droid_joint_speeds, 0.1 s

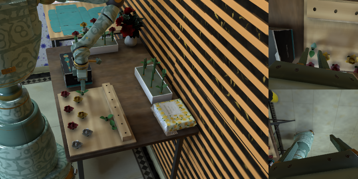R joints 64 67 -62 126 120 -118 95, 368 -298 283, 0 0 -100, 0 -100 0, 110. L joints 60 74 -120 131 51 -66 162, 184 319 65, -2 0 -100, 91 -41 -2, 30. Torso joints 399. Base. Camera 1339 -183 1040, -64 45 -62, 55 83 4

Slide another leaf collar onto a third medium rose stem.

[-0.04, -0.01, 0.00, -0.01, -0.04, 0.03, -0.02, 0.00, -0.39, -0.15, 0.24, -0.29, -0.15, 0.16, -0.04, 0.72, 0.011, 0.000, 0.000, 0.00]
